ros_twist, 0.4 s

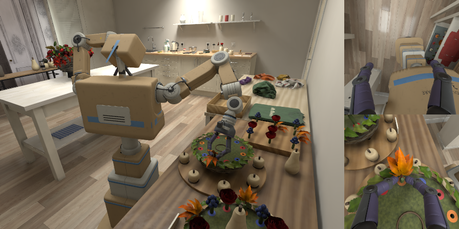R -193 -526 133, -55 28 -79, 46 89 0, 14, tips 0 -15 145, 0 15 146. L 251 130 315, 0 0 -100, 0 -100 0, 126, tips 0 75 146, 0 -74 147. Base. Camera -900 -555 648, 87 27 -42, 27 -96 -4

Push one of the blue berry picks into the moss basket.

right_twist: {linear: {x: 0.066, y: -0.033, z: 0.031}, angular: {x: 0.00, y: 0.02, z: 0.09}}
right_gripper: {position: 0.023}
right_thumb: {thumb_x: 0.000, thumb_y: -0.008, thumb_z: 0.000}
right_index: {index_x: 0.000, index_y: 0.007, index_z: 0.000}
left_twist: {linear: {x: 0.000, y: 0.000, z: 0.000}, angular: {x: 0.00, y: 0.00, z: 0.00}}
left_gripper: {position: 0.126}
left_thumb: {thumb_x: 0.000, thumb_y: 0.000, thumb_z: 0.000}
left_index: {index_x: 0.000, index_y: 0.000, index_z: 0.000}
cmd_vel: {linear: {x: 0.000, y: 0.000}, angular: {z: 0.000}}
